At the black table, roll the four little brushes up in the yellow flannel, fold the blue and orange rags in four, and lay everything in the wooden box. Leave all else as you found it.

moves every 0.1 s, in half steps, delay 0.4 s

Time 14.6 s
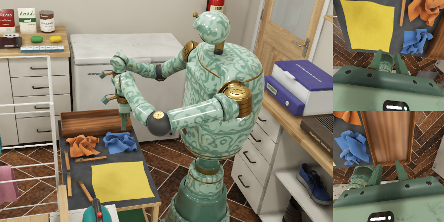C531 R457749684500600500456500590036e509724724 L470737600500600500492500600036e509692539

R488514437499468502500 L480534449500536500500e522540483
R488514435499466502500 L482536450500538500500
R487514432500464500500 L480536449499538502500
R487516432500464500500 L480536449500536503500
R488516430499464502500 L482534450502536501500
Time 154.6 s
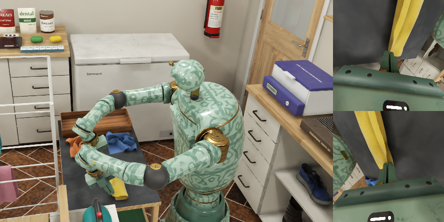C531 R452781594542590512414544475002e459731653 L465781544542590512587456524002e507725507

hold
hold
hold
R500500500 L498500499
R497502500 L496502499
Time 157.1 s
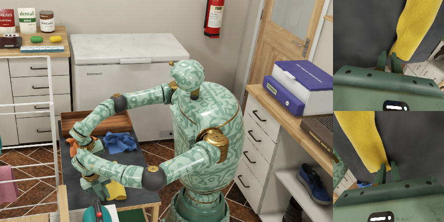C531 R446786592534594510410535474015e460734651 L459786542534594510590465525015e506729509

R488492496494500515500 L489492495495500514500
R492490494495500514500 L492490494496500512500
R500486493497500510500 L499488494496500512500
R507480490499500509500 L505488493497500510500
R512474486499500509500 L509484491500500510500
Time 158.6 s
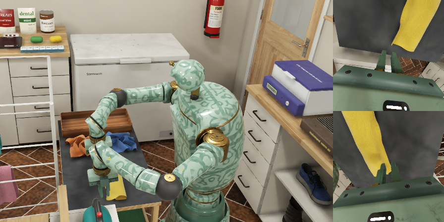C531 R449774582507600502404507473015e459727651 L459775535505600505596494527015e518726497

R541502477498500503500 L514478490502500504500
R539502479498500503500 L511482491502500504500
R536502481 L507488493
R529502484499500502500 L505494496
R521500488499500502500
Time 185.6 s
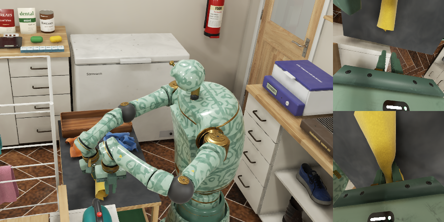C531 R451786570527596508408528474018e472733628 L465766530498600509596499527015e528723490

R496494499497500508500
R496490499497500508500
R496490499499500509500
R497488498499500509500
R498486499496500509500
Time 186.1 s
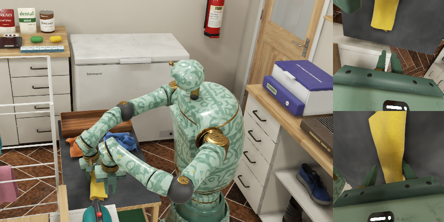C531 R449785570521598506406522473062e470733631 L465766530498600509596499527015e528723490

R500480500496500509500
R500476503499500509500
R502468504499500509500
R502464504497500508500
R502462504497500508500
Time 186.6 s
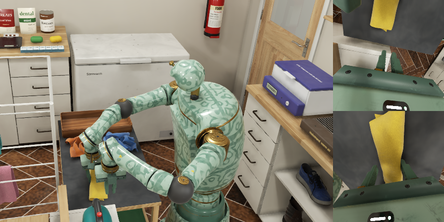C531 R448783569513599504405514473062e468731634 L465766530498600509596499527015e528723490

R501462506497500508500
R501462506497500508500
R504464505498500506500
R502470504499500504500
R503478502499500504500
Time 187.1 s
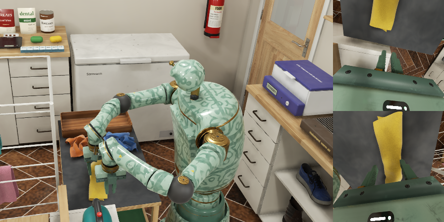C531 R448774570505600501404506473062e465726638 L465766530498600509596499527015e528723490

R502488501
hold
hold
hold
R502498521500500500490 L503496510499500502531
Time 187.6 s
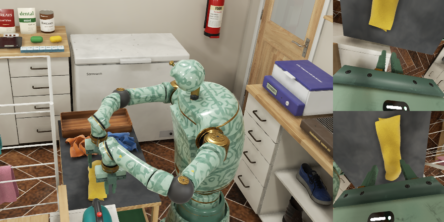C531 R448766571500600500404500473062e464721641 L465766530498600509596499527015e528723490

R500496542 L504494518
R498496558 L506492526498500499500
R500496566 L505492531
R501496572 L504494532498500499500
R499496578 L505494538
R498496582 L506496543497500500500
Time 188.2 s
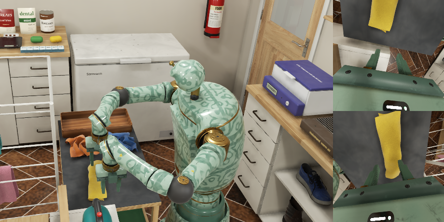C531 R448766575500600500404500473052e462721645 L465765532497600508596500527046e528722491

R500496583e490504579 L504498552
R501496584e495506580 L503500561497500498500
R500496583 L502500570497500498500
R498496579 L503498578496500499500
R499498573 L502500583496500499500
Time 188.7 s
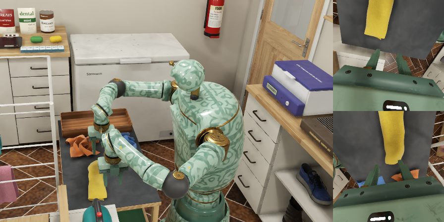C531 R448765594499600499404499473052e456720665 L466764541498600506596500527046e523720493

R502500570 L500500586
R502500570 L497500586497500500500
R501502572 L498502585497500500500
R501504574 L497502584498500499500
R502506573 L495500580498500499500
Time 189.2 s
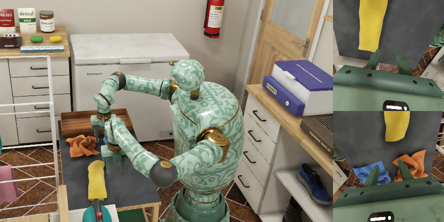C531 R448764616500600499404499473052e457721686 L467764561500600503596500527046e512716503

R502506570 L494502574
R501508567e527516559 L493504569
R502508563 L490508566
R502510556501500498500 L487514567
R501510547 L488518568e476520561
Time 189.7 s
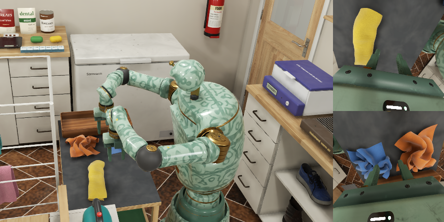C531 R448765635500600500404499473052e462722705 L465765583501600500596499528046e500712520

R502508536 L490522566501500498500
R501508526 L489526563
R501510516 L489526561
R501510508 L488526558
R501510506 L490524552
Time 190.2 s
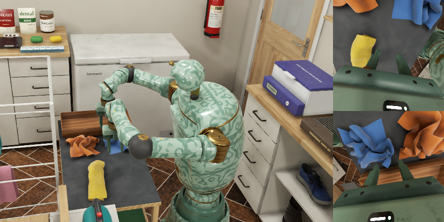C531 R448768651500600500404500473052e469726719 L462768602501600500596499527046e492714536

R502512504 L492522546501500498500
R502510504 L493518537
R500508503 L495514528
L497506515
hold
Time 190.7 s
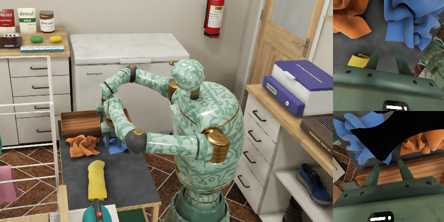C531 R448771655500600500404500473052e471727722 L459775618502600500596498528046e489719552

hold
hold
hold
R504502501500504500493 L502504501500500500497
R504508501500508500500 L502510501
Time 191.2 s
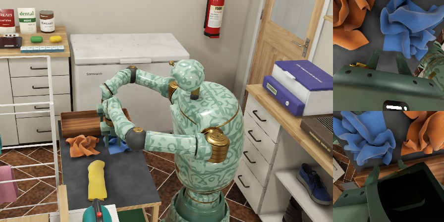C531 R448773656500600500404500473052e472728723 L458778624503600500596497528046e488722559

R505512503500510500500 L502514501
R505514503500512500500 L502516501
R506514502500512500500 L502516501
R506514502500512500500 L502518501
R504514501500510500500 L500518503
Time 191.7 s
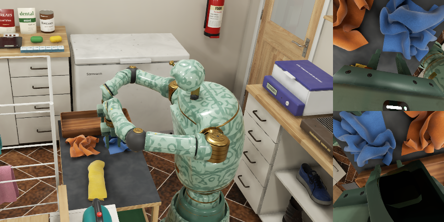C531 R449774656500600500403500476045e472729723 L458780624503600500596497528043e488723559

R503514500500508500500 L500516503
R503512500 L502514501
R503512500500502500500 L503512500
R502512501 L503510500
R502512501499502502500 L500506500
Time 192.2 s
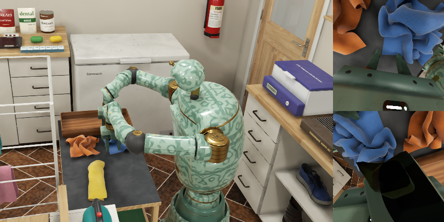C531 R450779656500600500401500487045e473730724 L458785625503600500596497527043e488726560

R503514500 L500506500
R501512498 L502506501
R500510500 L503504500
R500510500 L503506500
R502508501500502500500
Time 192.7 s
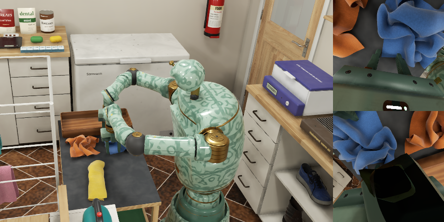C531 R450782657500600500401500489045e473732724 L458788625503600500596497528043e488728560

R502506501 L503508500
hold
R500500500
hold
hold
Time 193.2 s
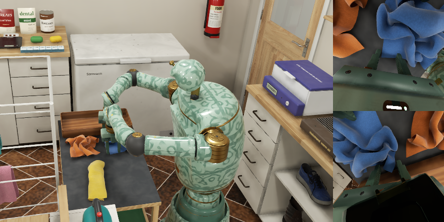C531 R450785656500600500401500490045e474734724 L458788625502600501596498528043e488728560

R500498500500500500493 L503508500501502498493
L504508501
R500500500500500500493 L506508502500500497493
L509508501498500499493
R500500500500500500493 L509508501
L507508500
R501498498 L509508501
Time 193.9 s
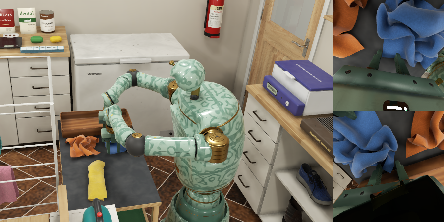C531 R450785657500600500401500490031e474734724 L458788625502600501596498527037e488728560

hold
hold
hold
hold
hold
L502498501500500500500
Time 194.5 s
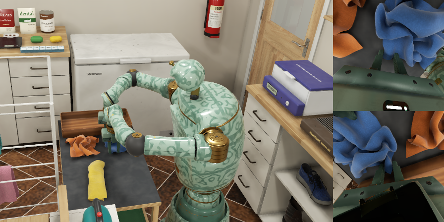C531 R450785656500600500401500490024e474734724 L458788625502600501596498527029e488728559

hold
L500500500
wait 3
R500500500500500500493 L504500501500500500493
L507502500501500498500
R503500500500500500493 L507502500500500497493
L509502501500500497500
R502498501500500500497 L509504501500500497493
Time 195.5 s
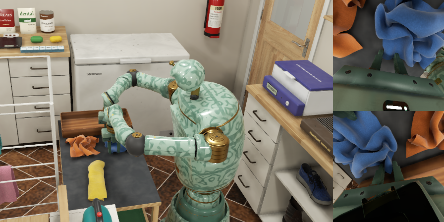C531 R450785656500600500401500490024e474734724 L458788625502600501596498527031e488728560

L512502501501500496500
R500498500500500500497 L512502501501500496496
L510502503
L510502503501502498500
R503500500
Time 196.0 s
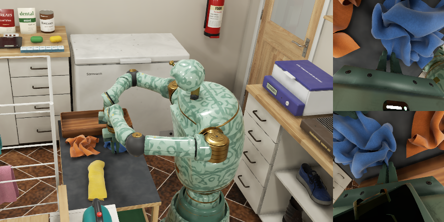C531 R450785656500600500401500490004e474734724 L460788625504600501596496528011e488728560

L506502502501500498497
hold
L504502501501500498497
hold
hold
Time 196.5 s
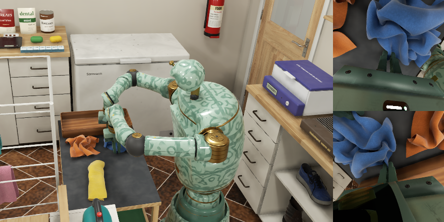C531 R450785656500600500401500490003e474734724 L462788626506600502596494527010e488728559

L503500502498500499500
hold
L504500501
L504500501
L504500501
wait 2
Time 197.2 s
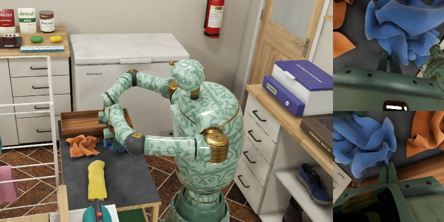C531 R450785656500600500401500490003e474734724 L462788626507600501596493527010e488728560

hold
R500496500 L502498501
R501494498
R503492500 L503496500
R503492500 L501494498
R501492498 L500492500
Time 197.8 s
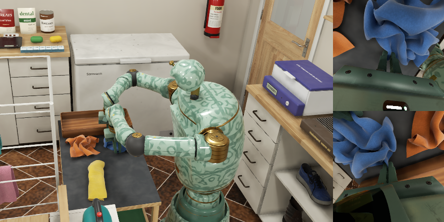C531 R450785656500600500401500490003e474734724 L463788626507600502596493527010e488728559

R501492498 L500490500
R503492500 L501490498500500503500
R503492500 L501488498
R501492498 L501490498499500502500
L501492498499500502500
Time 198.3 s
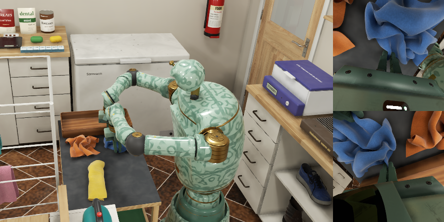C531 R450783656500600500401500490003e473733724 L463787626507600502596493527010e488728559

hold
R502498501
hold
hold
R501498498 L500496500
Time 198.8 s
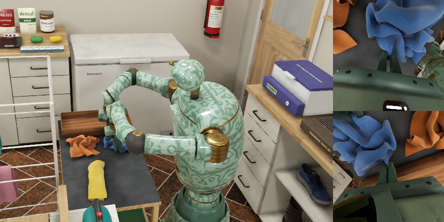C531 R450782656500600500401500490003e473732724 L463785626505600501596495527010e488726559

R501488498e501488498 L503488500e503486502
R502472501e506470499 L503474500e509470504
R504458501500500503500e510454500 L503458500e514454505
R504448501e510448497 L504446501499500502500e515448506
R500446500e510448497 L502444501e515450506
R500454500e510454497 L500454500e515458506
R500458500e510456497 L500460500e515460506
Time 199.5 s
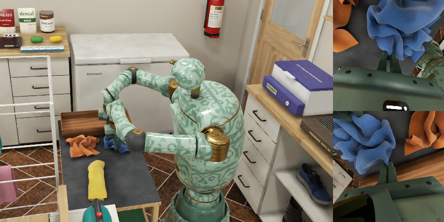C531 R450779656500600500401500490003e474729724 L463782626505600501596495527010e489722559

R501458498e510456497 L502460501e515460506
R501458498e508454496 L502458501e514460508
R500460500e508456496 L500460500e514464505
R500466500e508460496 L500466500e514470505
R500478500e507468497 L500478500501500498500e511478505
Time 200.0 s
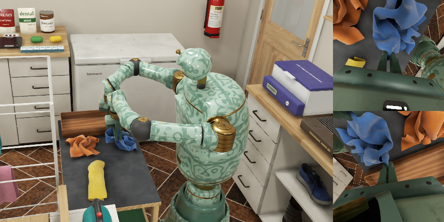C531 R450766656499600500401499490003e476716723 L463769626504600501596496527010e493709561

R500492500500500500500e504484498 Le506492502
hold
L498500499
hold
R503496500500500500500
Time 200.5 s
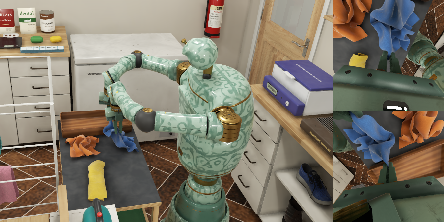C531 R450756656499600500401499490003e478704722 L463759626505600501596495527010e497701563

hold
hold
R506490499500498500500 L505488493
R510478497 L508478489
R513470495500496500500 L512468484499500502500
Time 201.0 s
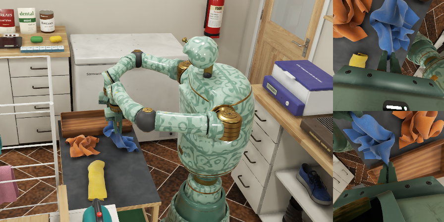C531 R450757656500600500401500490003e478704722 L463759626505600501596495527010e497701563

R513466495500496500500 L513464482
R516462494499496502500 L514462480500500503500
R517460493499494502500 L516458482
R519460491500494500500 L516456477499500502500
R519460491500494500500 L516458474
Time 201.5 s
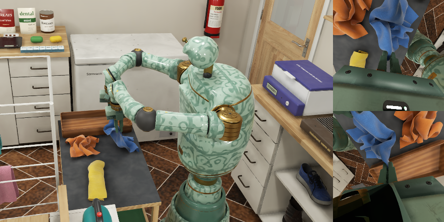C531 R452753655499600500401499488003e478702722 L464756624504600501596496527010e497698560

R519462491499496502500 L516460474499500502500
R520462490500496503500 L519460474499500502500
R521466488502494501500 L518464471498500503500
R520472485500494500500 L519470470
R521476481499496502500 L520474465499500502500
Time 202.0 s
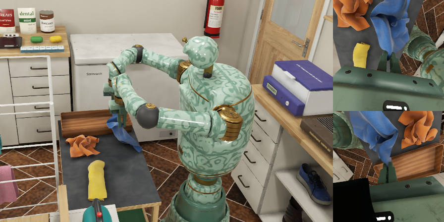C531 R457742653498600499402498483003e478695722 L468744617502600501596498527010e498688551

R523478475499496502500 L522476459499500502500
R526480467499496502500 L526478453499500502500
R527482458499496502500 L528478446500500503500
R529482452499496502500 L529478442498500503500
R531482446500496500500 L531480439498500503500
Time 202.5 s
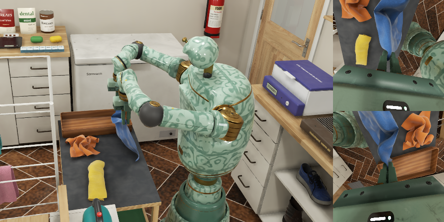C531 R462735650497600499402497479003e477691720 L473736610499600500596501527010e501683543

R532484444500496500500 L532482437
R532484444499496502500 L532482437499500502500
R532486444499496502500 L531484439499500502500
R531488446499498502500 L529486442499500502500e536500449
R526490450499498502500 L527490445499500502500
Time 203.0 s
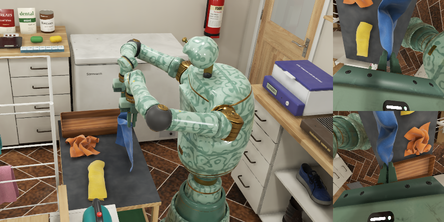C531 R470729637496600499403496475003e472684707 L481730594495600499596505527010e509677525

R524492456 L525492451499500502500
R523494460 L523492457
R521496463499500502500 L523494460
R520496465e496494460 L521496461499500502500
R520496465499500502500e496498460 L519496462
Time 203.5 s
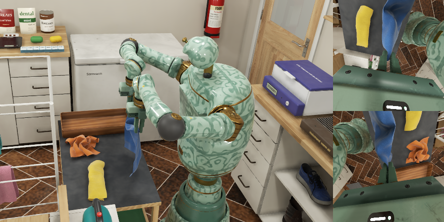C531 R477726624494600499404494473003e469679695 L488727579493600499596507527010e518677513

R520496465 L520496465
R518498468 L520498465
R515498472499500502500 L518498468
R516496474 L514496473
R512496479 L512496479
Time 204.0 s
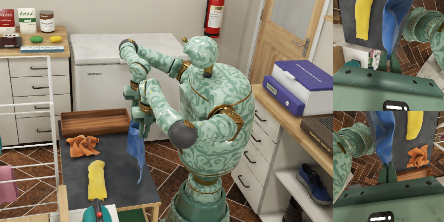C531 R482725613493600498404493473003e468676684 L494725568492600498596508527010e527677503

R510498485 L509498484499500502500
L506500492
hold
hold
hold
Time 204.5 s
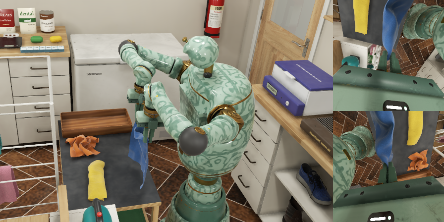C531 R486725606492600498404492473003e468674675 L498725560492600498596508527010e535678497

hold
hold
hold
hold
hold
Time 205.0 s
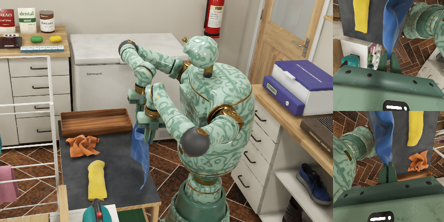C531 R487725605492600498404492473003e469674674 L499725559491600498596509527010e536678497

hold
hold
hold
hold
hold
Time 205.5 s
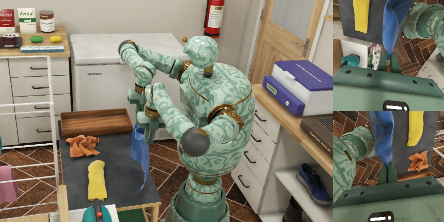C531 R487725605492600498404492473003e469674674 L499725559491600498596509527010e536678497

hold
hold
hold
hold
hold
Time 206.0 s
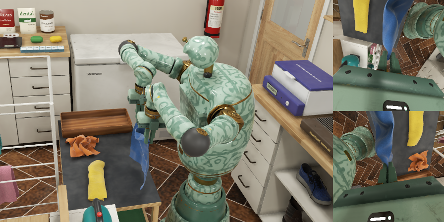C531 R487725605492600498404492473003e469674674 L499725559491600498596509527010e536678497

hold
R502500501 L503500500
R502502504 L505502496
R504504508 L506504495
R505506511 L508506496
R504506512 L509506494
R504506512 L509506494
